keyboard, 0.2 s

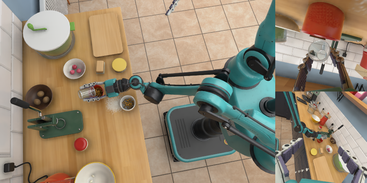R 63 652 553, -49 43 -76, -86 -40 32, 116. L -256 924 273, -97 17 -15, 21 44 -87, 49. Camera 1015, 0 96 29, 100 0 0

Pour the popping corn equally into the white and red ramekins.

L> x9
